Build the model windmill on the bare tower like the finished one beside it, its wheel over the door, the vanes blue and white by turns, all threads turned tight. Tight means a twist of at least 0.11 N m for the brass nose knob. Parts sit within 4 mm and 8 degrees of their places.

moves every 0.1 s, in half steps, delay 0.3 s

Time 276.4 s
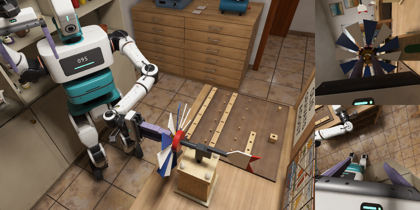C543 R386595414500600500414500449128e323563434 L502653369589496455507600506030e480647463

L500500500586494458500
L500500500570494466500
L501500502560496472500
L501500502556496474500
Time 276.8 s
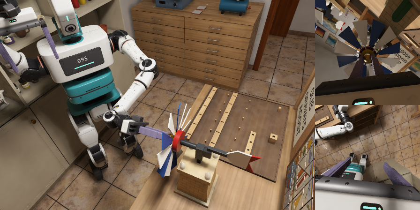C543 R386595414500600500414500449128e323563434 L502653369589495455538563568030e480639461

L501500502555496472500
L501500502555494472500
L501500502556494474500
L501500502556496474500
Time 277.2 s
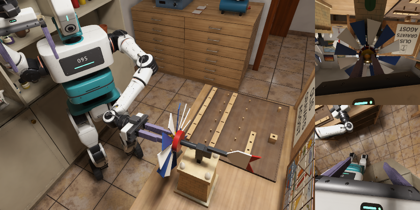C543 R386595414500600500414500449128e323563434 L502653369589496455545513588030e479633460

L501500502555496472500e486474494
L501500502557494471500
L501498502543496478500
L501498502520498490500
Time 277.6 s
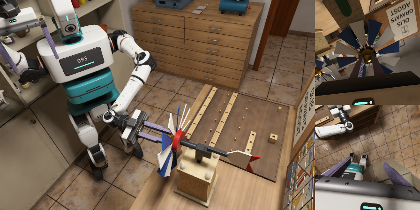C543 R386595414500600500414500449128e323563434 L502653369589496455541466584030e477629460

hold
L501500502499498498500
hold
L500498500506498495500
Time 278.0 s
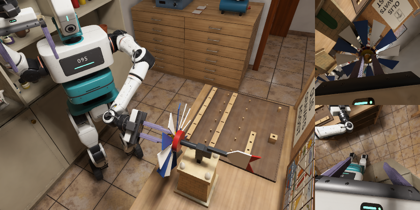C543 R386595414500600500414500449128e323563434 L502653369589496455533436570030e475625459

L500498500517498489500
L501498502526496485500
L501498502529496483500
L500498500523498488500
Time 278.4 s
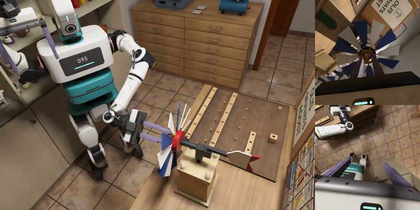C543 R386595414500600500414500449128e323563434 L502654369589496455532434568030e475625459

L500498500511498495500
hold
L501500502
hold
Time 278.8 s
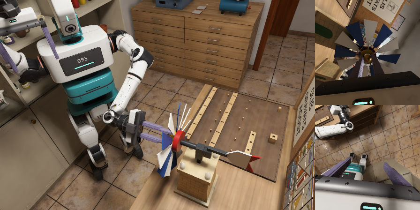C543 R386595414500600500414500449128e323563434 L502653369589496455524419554030e474623459

L501500502506498495500
L500500500519498488500
L500498500526498485500
L500498500529498485500
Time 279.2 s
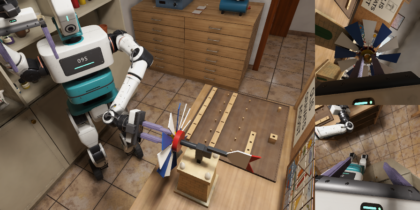C543 R386595414500600500414500449128e323563434 L502653369589496455523418553030e474623459

L500498500523498488500
L501500502510498493500
hold
hold
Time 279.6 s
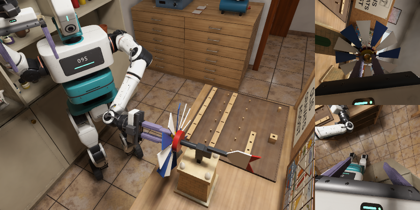C543 R386595414500600500414500449128e323563434 L502653369589496455515408537030e473621458

L500498500512498492500
L500498500526498485500
L500498500530498485500
L500498500529498485500
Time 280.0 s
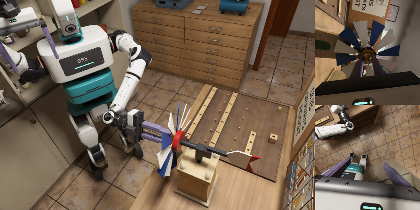C543 R386595414500600500414500449128e323563434 L502653369589496455512406533030e472621458

L500500500517498489500
hold
hold
L500500500512500494500
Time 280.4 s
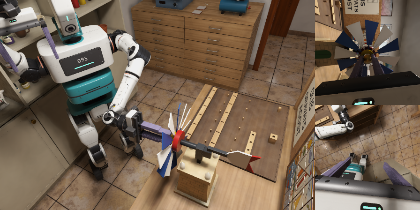C543 R386595414500600500414500449128e323563434 L502653369589496455502401512030e471619458

L500500500525498487500
L500500500529498483500
L500500500529498485500
L500498500516498492500
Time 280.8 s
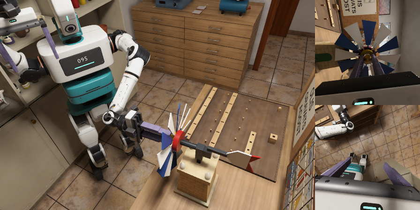C543 R386595414500600500414500449128e323563434 L502653369589496455499400506030e470618458

L500500500505500497500
hold
hold
L500500500500500500511
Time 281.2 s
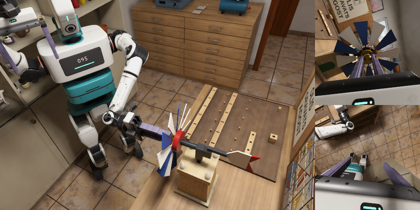C543 R386595414500600500414500449128e323563434 L502653369590496456489401487030e469617457

hold
hold
hold
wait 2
L500500500496500502500
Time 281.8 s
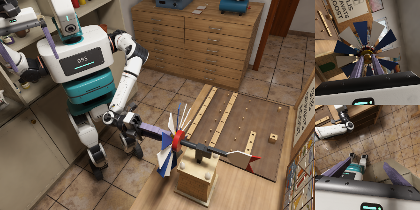C543 R386595414500600500414500449128e323563434 L502653369589496455489402486031e469617457

L500500500477500512500
L500500500453502522500
L500500500433504532500e512516501
L500500500419504539500
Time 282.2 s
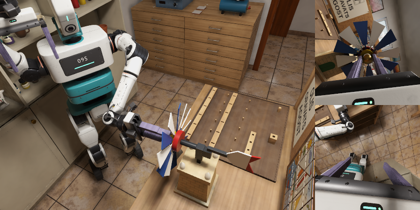C543 R386595414500600500414500449128e323563434 L502653369589496456490401490041e469617457

L500500500412504543500
L502500499410504544500
L500500500410504544500
L500500500410506544500
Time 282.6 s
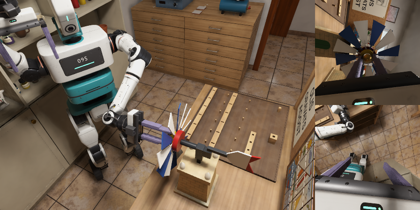C543 R386595414500600500414500449128e323563434 L502653369590495456517411543041e472621458

L500500500412506543500
L500500500412504543500e512530505
L500500500410504544500
L500500500410504544500
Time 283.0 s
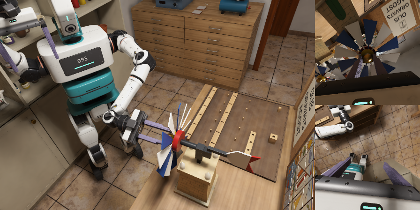C543 R386595414500600500414500449128e323563434 L502653369589496455541468585041e476628459

L500500500412504543500
L500500500412504543500
L500500500410504544500e506528508
L500500500414504542500
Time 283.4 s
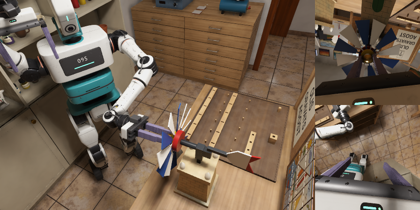C543 R386595414500600500414500449128e323563434 L502653369590496456542542580041e479636461

L500500500426504535500
L500500500442502527500
L500500500469502514500
L499500498491502505500
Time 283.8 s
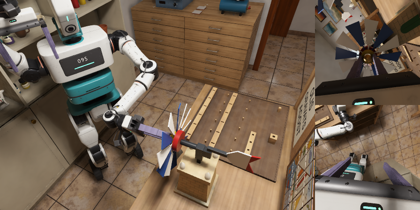C543 R386595414500600500414500449128e323563434 L502653369590496456520592533041e480643462

hold
L500500500
L500500500500500500484
hold
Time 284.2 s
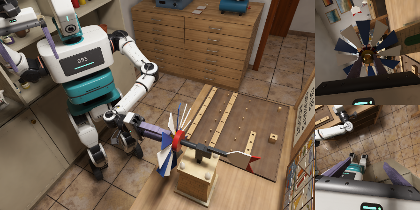C543 R386595414500600500414500449128e323563434 L502653369589496455511599513041e480646463

hold
hold
L500500500504498498500
L500500500523498488500
L500500500541498479493
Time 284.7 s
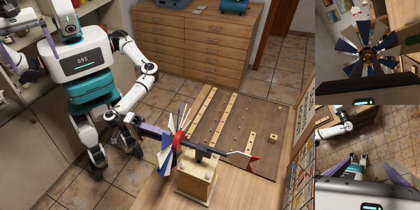C543 R386595414500600500414500449128e323563434 L502653369589496455511599513030e480646463

L500500500548498476504
L500500500553496475500
L501498502553496475500e497472495
L501500502551496476500
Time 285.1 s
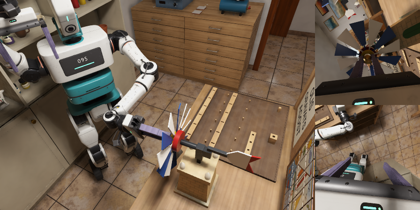C543 R386595414500600500414500449128e323563434 L502653369589495455521592533030e480645462

L501500502552496474500
L500500500553498473500
L500500500554498475490
L500500500551498476500
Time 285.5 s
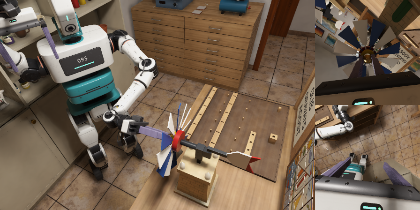C543 R386595414500600500414500449128e323563434 L502653369590496456535568565031e480640461

L500500500537498481500
L500502500523498488500
L500500500519498493500
L500500500519498493500
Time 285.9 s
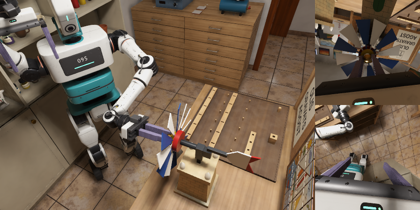C543 R386595414500600500414500449128e323563434 L502653369589495455544531584031e479636461

L500500500516498492500
L500500500518500491504
L500500500532498484500
L500500500546498476500e491474496
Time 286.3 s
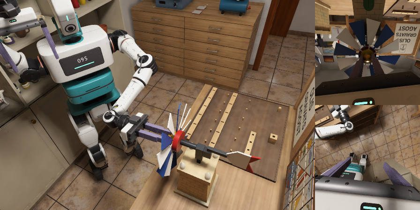C543 R386595414500600500414500449128e323563434 L502653369590496456544516588030e479634460

L500502500554496475500
L501500502551496476490
L501500502531496486500
hold
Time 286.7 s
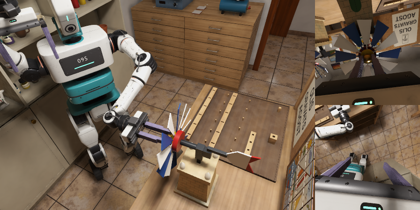C543 R386595414500600500414500449128e323563434 L502653369589495455544487589032e478631460

hold
hold
hold
hold
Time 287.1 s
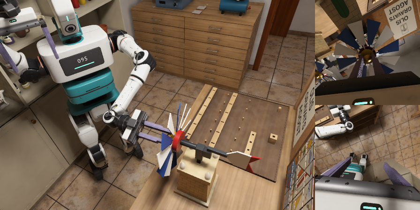C543 R386595414500600500414500449128e323563434 L502653369589496455541467585031e477628459

L501500502514498493500
L501500502527498486500
L500498500532498484500
L500500500529496485500
L500500500518498491500
hold
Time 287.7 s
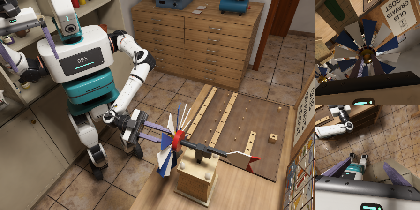C543 R386595414500600500414500449128e323563434 L502653369589496455538454580031e476627459

L501500502502498499504
L501500502500498500500
hold
hold
hold
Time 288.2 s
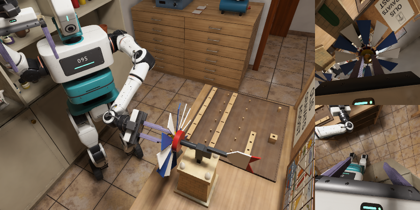C543 R386595414500600500414500449128e323563434 L502653369589496455535443574030e476626459

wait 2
L500500500512498494500
L500500500523498488500
L500500500529498485500
L500500500529498485500
L501500502520498490500
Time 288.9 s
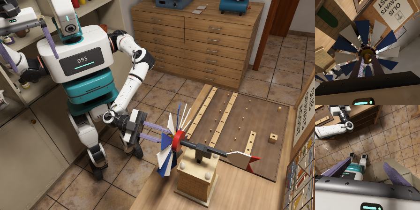C543 R386595414500600500414500449128e323563434 L502653369589496456533438571030e475626459

L500498500
hold
hold
hold
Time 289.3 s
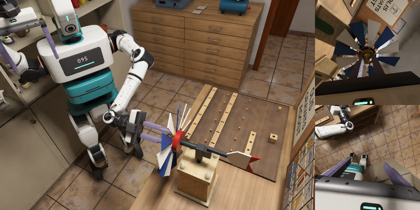C543 R386595414500600500414500449128e323563434 L502654369589496455527426561031e475624459

hold
L500498500
hold
hold
L500498500501500497515
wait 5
L491502505
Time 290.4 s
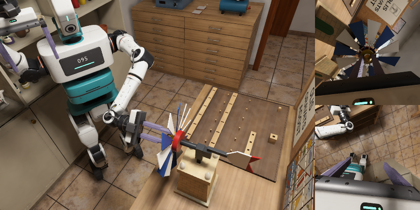C543 R386595414500600500414500449128e323563434 L502653369589496455527425561031e474624459

L475502513
L461500520
L452500524
L447502529
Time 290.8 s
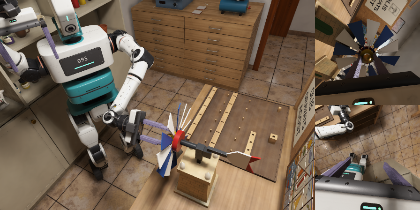C543 R386595414500600500414500449128e323563434 L501653369589495455526425561046e474624459

L446502530
L450500525
L461500520
L475500513
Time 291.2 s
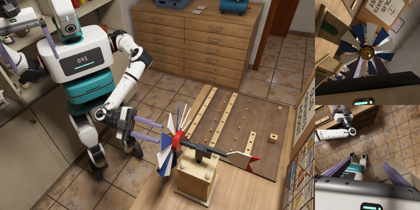C543 R386595414500600500414500449128e323563434 L491653375589496455527425560046e472623458

L489502505
hold
L500500500
hold
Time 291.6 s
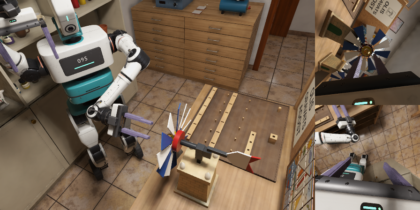C543 R386595414500600500414500449128e323563434 L482653379589495455527425561046e470623457

hold
hold
hold
hold
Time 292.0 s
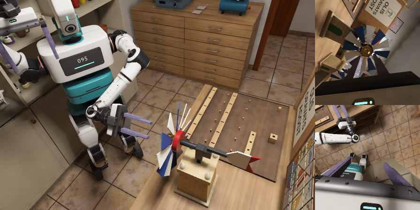C543 R386595414500600500414500449128e323563434 L482653380589495455526425561046e470623456

hold
hold
hold
hold
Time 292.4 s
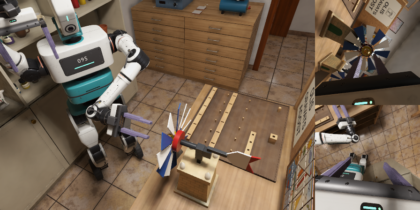C543 R386595414500600500414500449128e323563434 L482653380589495455526425561046e470623456

done
